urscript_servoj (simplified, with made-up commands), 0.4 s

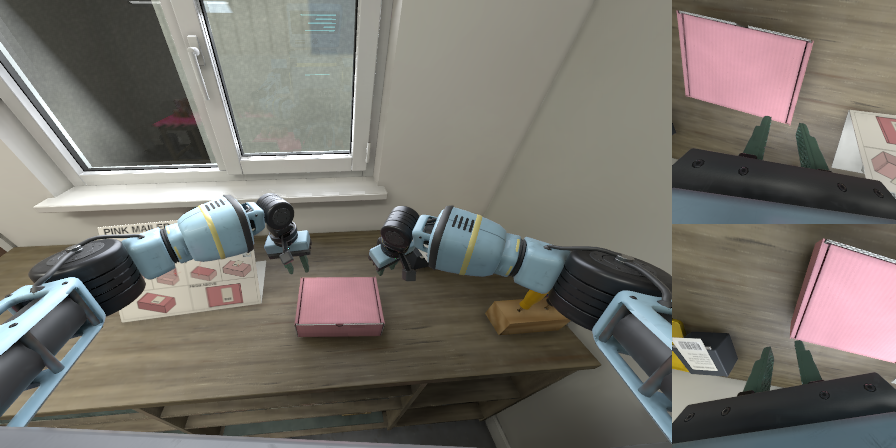R joints 86 26 -89 84 64 -77 31, 554 -129 161, 25 -1 -97, -48 87 -13, 30. L joints 85 27 -83 77 82 -79 51, 538 126 169, 1 -16 -99, -4 99 -16, 36. Torso joints 503. Base. Camera 118 3 680, 78 3 -63, 3 -100 0
right: servoj([1.5028, 0.4537, -1.5524, 1.4630, 1.1234, -1.3352, 0.5426])
right: rq_move(184)
left: servoj([1.4781, 0.4634, -1.4489, 1.3379, 1.4247, -1.3750, 0.8930])
left: rq_move(172)
set_torso([0.503])
set_base([0.000, 0.000, 0.0000])

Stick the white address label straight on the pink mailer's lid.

right: servoj([1.5401, 0.5702, -1.6383, 1.5535, 0.9975, -1.2066, 0.3349])
left: servoj([1.4875, 0.4691, -1.4340, 1.3132, 1.4400, -1.3803, 0.8596])
set_torso([0.502])
set_base([0.000, 0.000, 0.0004])
